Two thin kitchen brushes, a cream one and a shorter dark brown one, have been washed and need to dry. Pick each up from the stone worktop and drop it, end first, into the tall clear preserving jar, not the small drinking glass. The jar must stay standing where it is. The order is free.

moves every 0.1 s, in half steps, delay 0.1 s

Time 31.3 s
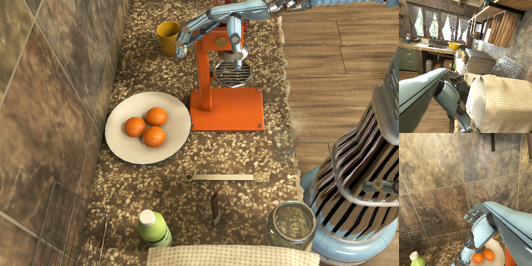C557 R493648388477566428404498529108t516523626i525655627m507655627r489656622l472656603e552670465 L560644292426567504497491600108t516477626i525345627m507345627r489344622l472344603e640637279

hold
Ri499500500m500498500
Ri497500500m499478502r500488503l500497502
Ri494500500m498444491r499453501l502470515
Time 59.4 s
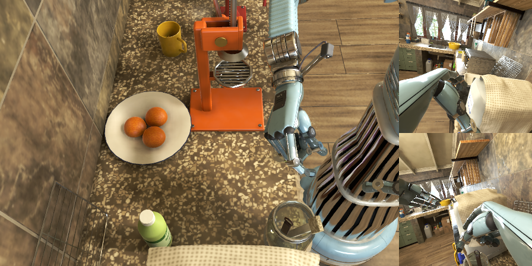C557 R545664332564559451450483415018t517559627i516618627m507570581r491563571l479561563e549656460 L560644292426567504497491600108t516477626i525345627m507345627r489344622l472344603e640637279

hold
hold
hold
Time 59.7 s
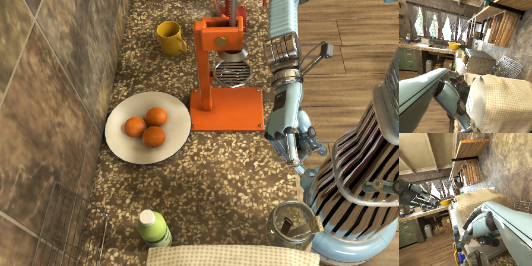C557 R545664332564559451450483415018t517559627i516618627m507570581r491563571l479561563e549656459 L560644292426567504497491600108t516477626i525345627m507345627r489344622l472344603e640637279

hold
hold
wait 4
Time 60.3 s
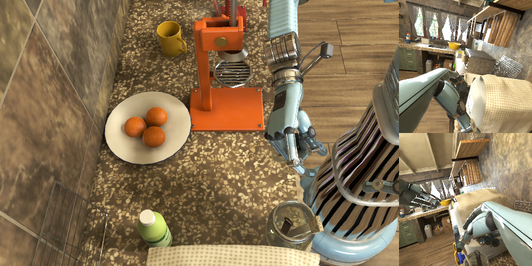C557 R545664332564559451450483415018t517559627i516618627m507570581r491563571l479561563e549656459 L560644292426567504497491600108t516477626i525345627m507345627r489344622l472344603e640637279

hold
hold
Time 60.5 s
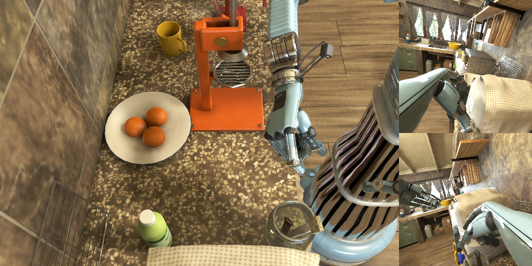C557 R545664332564559451450483415018t517559627i516618627m507570581r491563571l479561563e549656459 L560644292426567504497491600108t516477626i525345627m507345627r489344622l472344603e640637279

hold
hold
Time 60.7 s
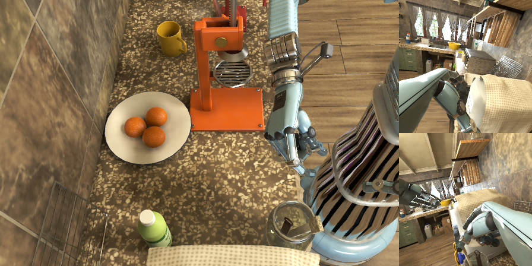C557 R545664332564559451450483415018t517559627i516618627m507570581r491563571l479561563e549656459 L560644292426567504497491600108t516477626i525345627m507345627r489344622l472344603e640637279

done
